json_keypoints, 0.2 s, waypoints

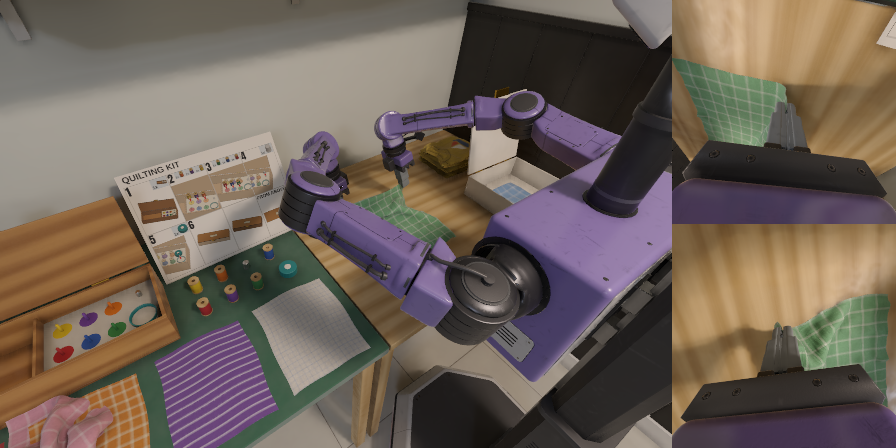R 590 -118 82, -15 -27 -95, -99 -1 16, 2. L 581 135 79, -15 -18 -97, 99 1 -16, 2. Base. Camera -65 541 717, 64 -38 -67, -53 -85 -2
{"right": {"points": [608.0, -85.3, 195.8, 600.9, -118.1, 80.1, 579.3, -118.3, 83.5]}, "left": {"points": [599.5, 156.2, 196.2, 591.7, 135.1, 77.8, 570.2, 134.9, 81.2]}, "base": [0.0, 0.0, 0.000]}

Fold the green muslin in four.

{"right": {"points": [626.3, -85.4, 168.1, 628.4, -118.8, 52.3, 605.6, -118.9, 54.2]}, "left": {"points": [614.5, 156.9, 170.6, 615.9, 136.8, 51.7, 593.2, 136.5, 53.7]}, "base": [0.1, 0.0, 0.000]}
